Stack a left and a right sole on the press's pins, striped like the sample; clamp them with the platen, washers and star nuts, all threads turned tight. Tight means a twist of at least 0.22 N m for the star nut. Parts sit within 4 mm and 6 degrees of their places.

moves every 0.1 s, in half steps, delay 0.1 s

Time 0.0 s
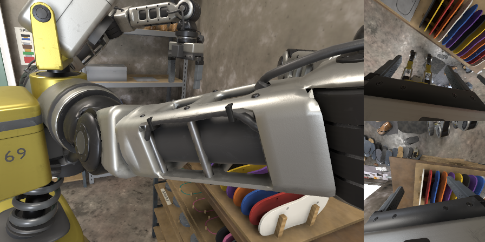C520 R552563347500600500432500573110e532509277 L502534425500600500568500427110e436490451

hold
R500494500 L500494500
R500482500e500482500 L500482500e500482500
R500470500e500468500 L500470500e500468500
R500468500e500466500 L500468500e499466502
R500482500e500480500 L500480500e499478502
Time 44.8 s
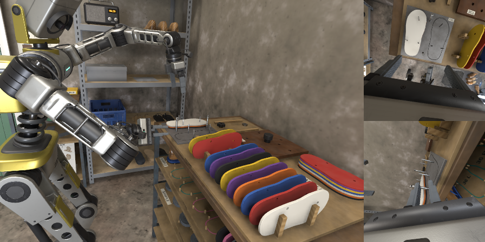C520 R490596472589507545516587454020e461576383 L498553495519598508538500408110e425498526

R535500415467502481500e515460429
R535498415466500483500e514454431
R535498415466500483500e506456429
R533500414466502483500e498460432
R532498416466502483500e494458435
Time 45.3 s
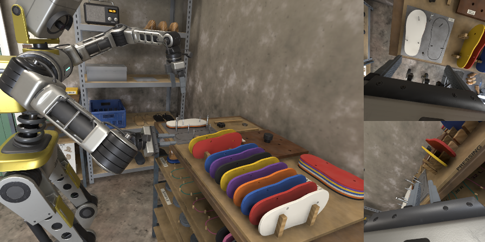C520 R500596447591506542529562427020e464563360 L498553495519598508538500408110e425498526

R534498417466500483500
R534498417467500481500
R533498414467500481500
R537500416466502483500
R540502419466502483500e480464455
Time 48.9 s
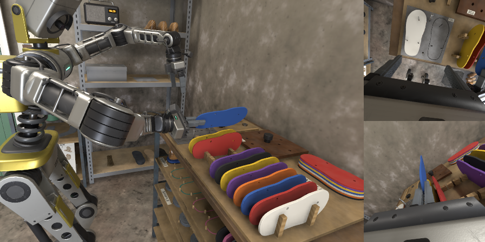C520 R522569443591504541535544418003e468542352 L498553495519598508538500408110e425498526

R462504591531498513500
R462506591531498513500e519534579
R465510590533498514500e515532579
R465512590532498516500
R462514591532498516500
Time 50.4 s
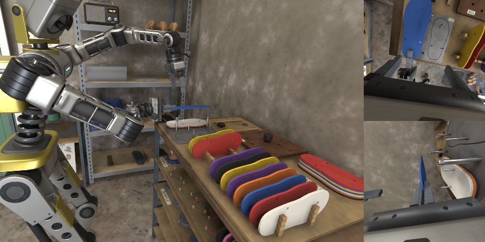C520 R495580510588501547506599488003e460569413 L498553495519598508538500408110e425499526

R497550505521500508500
R500536500511500505500
R500518500
hold
R500502500
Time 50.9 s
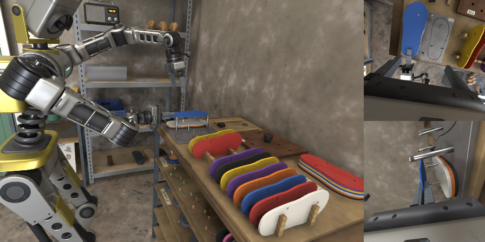C520 R495589512588500547500600500003e454575415 L498553495519598508538500408110e425499526

R501500498502500501500
hold
R500500500500500500500
R500502500
R498504499
R499508497502500501500
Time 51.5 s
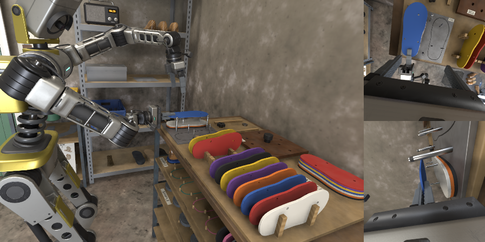C520 R495590511588500548500600500003e454575415 L498553495519598508538500408110e425499526

R499512497504498502500
R499516497503498504500
R501518498500500504500
R501518498497500505500
R500516500496500507500
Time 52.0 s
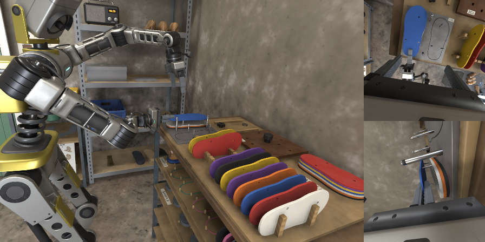C520 R494593511588502548497600501003e453576414 L498553495519598508538500408110e425499526

R500514500
R500510500498500504500e501496503
R500506500498500504500
R500502500
hold
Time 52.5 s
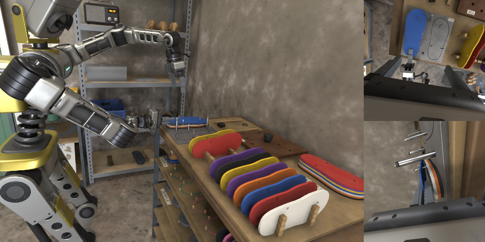C520 R495596511587507548493600499003e453576414 L498553495519598508538500408110e425498526

hold
R500500500500500500510
R500498500500500500504
hold
hold
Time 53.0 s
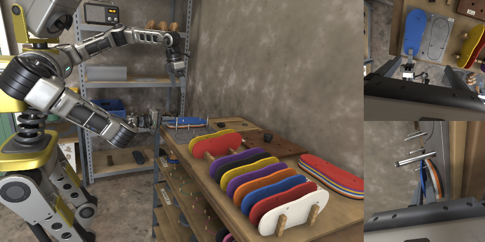C520 R494596511587507548492600499005e453576415 L498553495519598508538500408110e425498526

R500498500500500500497
hold
R500498500501500498509
R493498496
R484498492500500500500
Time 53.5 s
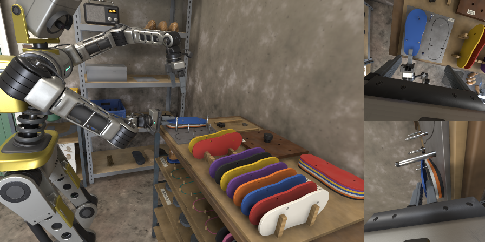C520 R494596511587506548493600499013e453576414 L498553495519598508538500408110e425498526

R468498484
R456496476498500499500
R456496467491500496500
R467496457482500491505
R483498449475500488500e519496465
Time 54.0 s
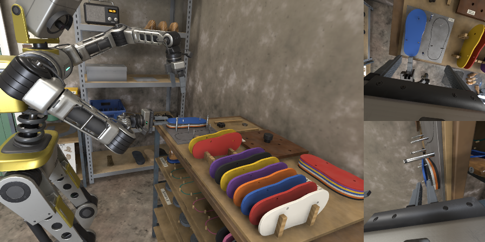C520 R484595503587507548496600492013e454579408 L498553495519598508538500408110e425498526

R492500445472502484507e523490462
R500500442470502483500
R504500442468500484500
R510500443468500484500
R514500444469500482500
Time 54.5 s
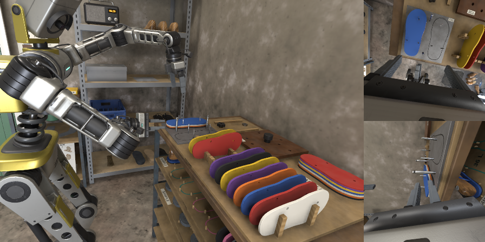C520 R484595488589508546510593465020e460576396 L498553495519598508538500408110e425498526

R518500444469502482500
R520502445468502484500e523474462
R522500446468500484500
R522500446468500484500
R522500446468502484500
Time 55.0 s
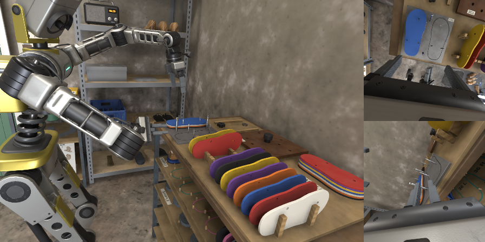C520 R489595474590507543522578441020e465571388 L498553495519598508538500408110e425498526

R522500446468502484500
R523502444468500484500
R523500444469500482500e513470460
R520500445469500482500e511470463
R520500445468500484500e508472461
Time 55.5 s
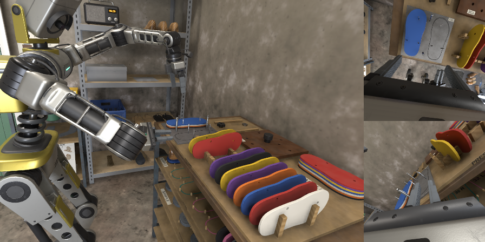C520 R495595458591506541533549420020e469562374 L498553495519598508538500408110e425499526

R524500447468502484500e505472462
R526502448469502485500e503472466
R530506452469500485500
R535508455468500484500
R541508462470500483500
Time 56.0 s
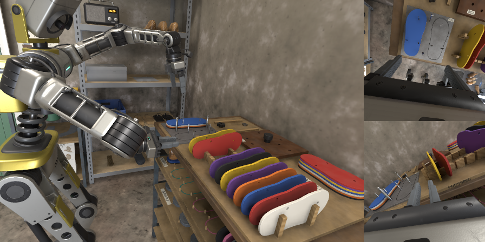C520 R503596444592504539538518409020e470555365 L498553495519598508538500408110e425498526

R546508469474500485500
R552508485480502490500
R555504500487502494500
R552502512495500497500
R546502516e510490520
